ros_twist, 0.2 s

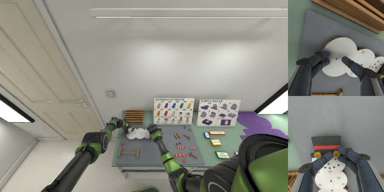R 546 -187 909, 0 0 -100, -98 21 0, 10, tips 0 -15 144, 12 12 146, -12 11 146. L 628 14 909, 1 -21 -98, 2 -98 21, 28, tips 0 23 145, 12 -22 147, -12 -22 147. Base. Camera 115 -18 1849, 72 -16 -68, -21 -98 0

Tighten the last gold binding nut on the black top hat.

right_twist: {linear: {x: -0.001, y: -0.003, z: 0.000}, angular: {x: -0.01, y: 0.01, z: -1.76}}
right_gripper: {position: 0.000}
right_thumb: {thumb_x: 0.000, thumb_y: 0.000, thumb_z: 0.000}
right_index: {index_x: 0.000, index_y: 0.000, index_z: 0.000}
right_middle: {middle_x: 0.000, middle_y: 0.000, middle_z: 0.000}
left_twist: {linear: {x: 0.000, y: 0.000, z: 0.000}, angular: {x: 0.00, y: 0.00, z: 0.00}}
left_gripper: {position: 0.031}
left_thumb: {thumb_x: 0.000, thumb_y: 0.000, thumb_z: 0.000}
left_index: {index_x: 0.000, index_y: 0.000, index_z: 0.000}
left_middle: {middle_x: 0.000, middle_y: 0.000, middle_z: 0.000}
cmd_vel: {linear: {x: 0.000, y: 0.000}, angular: {z: 0.00}}
